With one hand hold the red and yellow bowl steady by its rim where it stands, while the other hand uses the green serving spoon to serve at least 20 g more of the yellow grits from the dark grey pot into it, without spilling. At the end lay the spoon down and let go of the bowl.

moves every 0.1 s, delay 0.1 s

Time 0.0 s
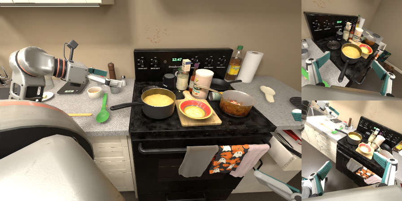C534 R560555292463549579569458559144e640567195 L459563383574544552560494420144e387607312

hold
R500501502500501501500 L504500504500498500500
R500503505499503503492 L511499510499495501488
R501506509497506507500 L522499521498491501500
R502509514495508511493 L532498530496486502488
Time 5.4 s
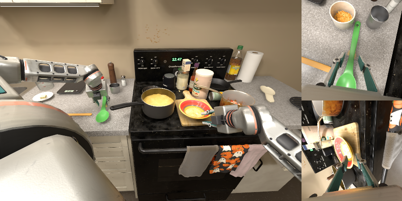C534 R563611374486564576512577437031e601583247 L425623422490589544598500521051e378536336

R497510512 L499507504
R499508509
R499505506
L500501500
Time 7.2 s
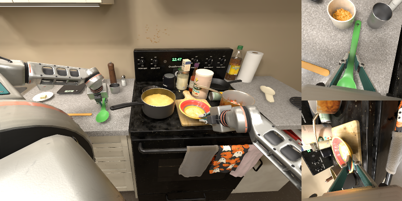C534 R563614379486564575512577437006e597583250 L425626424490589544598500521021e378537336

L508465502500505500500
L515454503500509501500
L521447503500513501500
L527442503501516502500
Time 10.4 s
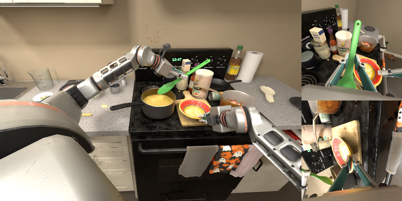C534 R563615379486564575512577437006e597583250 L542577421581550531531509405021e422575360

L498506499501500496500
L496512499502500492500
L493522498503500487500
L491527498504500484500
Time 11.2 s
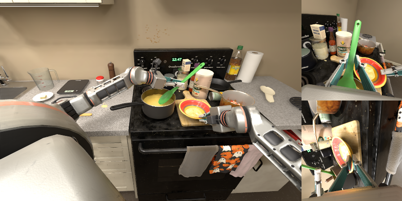C534 R563615379486564575512577437006e597583250 L538589420589531533532507406021e413586352

L488519496500499501500
L484516495498499504500
L480512494498500506500
L478510494498500507500
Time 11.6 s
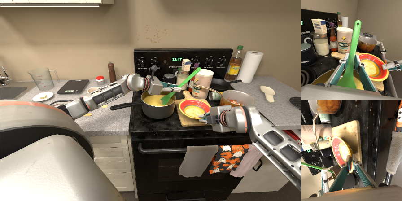C534 R563615379486564575512577437006e597583250 L533596419589532533533507406022e407587348

L479510494497501509500
L480512494497500511500
L483516496496500514500
L487517496496500515500
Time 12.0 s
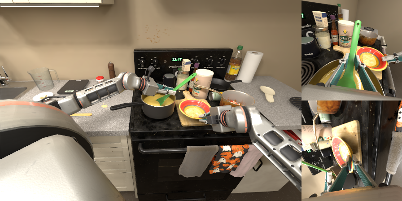C534 R563615379486564575512577437006e597583250 L526600417584543532532508405022e402581349

L493514498496500514500
L497508499496500513500
L501499501496500513500
L503493501496500514500
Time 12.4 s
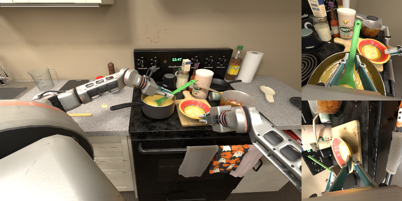C534 R563615379486564575512577437006e597583250 L524603417578555530530508405022e403578351

L505488502496500516500
L506487502495500518500
L507486502495500520500
L509485502494500522500
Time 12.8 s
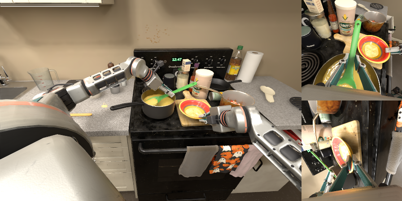C534 R563615379486564575512577437006e597583250 L526600417564572526528509405022e414573358

L511483503494500522500
L514482503494500521500
L515483503495500517500
L514485503497500513500
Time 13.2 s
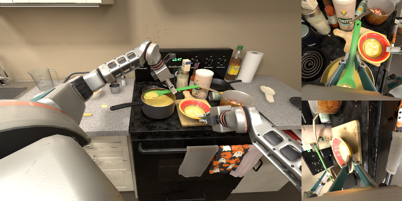C534 R563615379486564575512577437006e597583250 L530595418547586521526509404022e427566364

L509490502499500508500
hold
hold
hold
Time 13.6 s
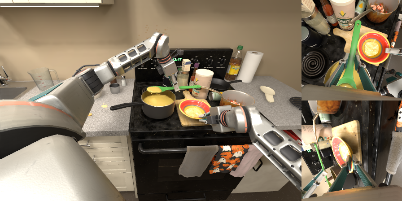C534 R563615379486564575512577437006e597583250 L533592419539590519525510404022e438560366

hold
hold
hold
L506499498
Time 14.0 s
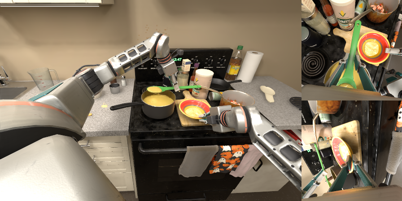C534 R563615379486564575512577437006e597583250 L533592419539590519525510404022e438560366

L513499496500501499500
L524498492500503497500
L533497489501505496500
L541496487501506495500
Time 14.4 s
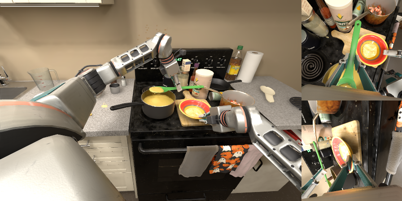C534 R563615379486564575512577437006e597583250 L539592417542589518523509403022e442561367

L547495486502505494500
L551494485502504492500
L554493484502503490500
L556493484502501489500e531515495
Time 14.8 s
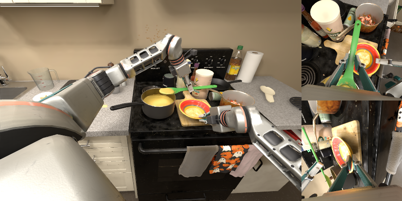C534 R563615379486564575512577437006e597583250 L553590413548586518519510402022e449562366

L557492485502499488500
L556491485503498487500
L553489486503498486500
L544486488504498484500
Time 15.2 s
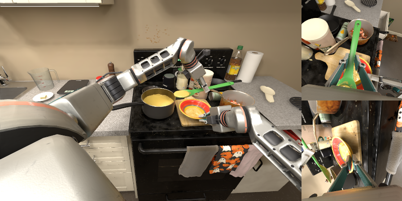C534 R563615379486564575512577437006e597583250 L572588408559578520521509403022e459566365

L535483491504498482500
L522481494504499480500
L512478496504500478500
L504476498505501476500
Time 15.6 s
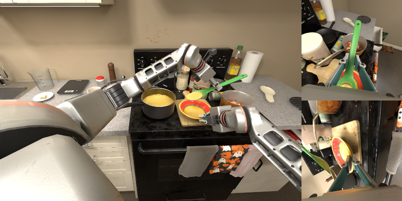C534 R563615379486564575512577437006e597583250 L583581405575561525525509403022e462576362

L499476498505501476500
L496477498505501476500e480539486
L493478497505502476500
L489481497505502476500
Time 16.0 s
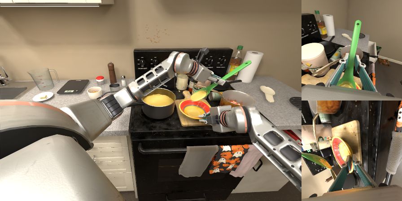C534 R563615379486564575512577437006e597583250 L583575404588540526525507404022e456584359

L486483496505502476500
L483485496504502476500
L482487494504503475500
L481489495504503476500
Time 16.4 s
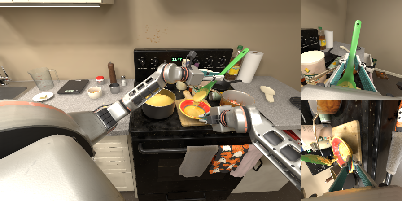C534 R563615379486564575512577437006e597583250 L578568402597509524524505403022e448600351

L480491495504503476500
L481493496503502479500
L483495497503502482500
L487497499502501487500
